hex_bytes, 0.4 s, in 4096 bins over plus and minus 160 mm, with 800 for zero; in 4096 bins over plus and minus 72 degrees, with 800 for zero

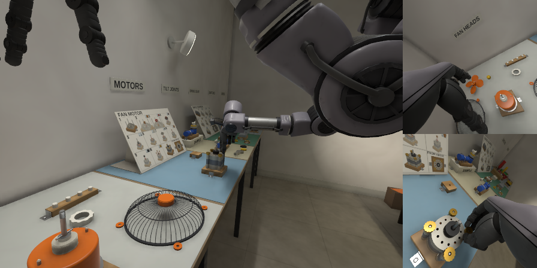R 118 255 887, -1 100 0, 3 0 100, 12, tips 14 34 123, 22 59 124, 5 61 125, -11 41 61, -27 38 55. L -163 -34 215, 0 100 0, 99 0 -16, 96, tips 15 12 123, 26 -105 124, 5 -106 125, -16 -106 122, -40 -102 103. Base. Camera 360, 1 20 98, 100 -5 0

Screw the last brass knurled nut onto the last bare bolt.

7FB8107FE804807D36FFF7F077183080584280C80084A8148008008007FF803804800800800800800800000800800800800800800800800800800800800800800800800800800
